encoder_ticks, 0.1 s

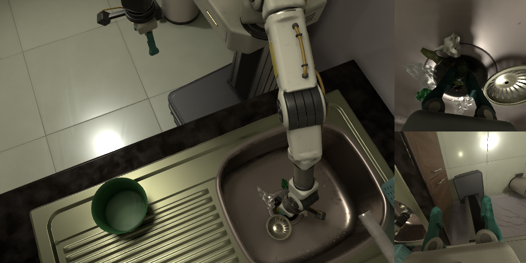R joints -33 19 9 117 -4 45 44, 335 61 1064, 0 0 -100, 0 -100 0, 72. L joints 70 100 -11 60 29 22 12, 143 573 658, 0 0 -100, 95 31 0, 14. Torso joints 762. Camera 494 602 1780, -19 -33 -92, -87 49 1
1676,2261,2151,3379,2001,2556,2551,72,2847,3185,1924,2735,2382,2302,2189,14,762

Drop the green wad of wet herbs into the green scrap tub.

1676,2261,2151,3379,2001,2556,2551,72,2847,3126,1932,2808,2381,2288,2176,12,762
